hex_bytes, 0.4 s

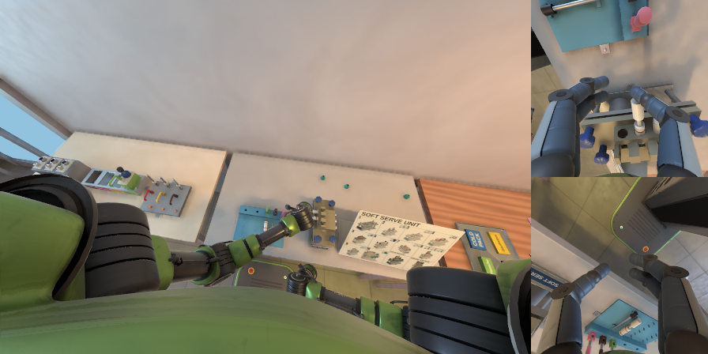R 167 947 25, 0 100 0, -82 0 -58, 26, tips 0 -22 145, 12 21 147, -12 21 146. L 172 893 274, 1 100 0, 41 0 91, 29, tips 0 24 145, 12 -23 146, -12 -22 146. Base. Camera 1022, 0 86 51, 100 0 0

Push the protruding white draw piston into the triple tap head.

800800800800800800CAC80080080080080080080080080078A8217F9800800800C5A800800800800800800800800800800800800
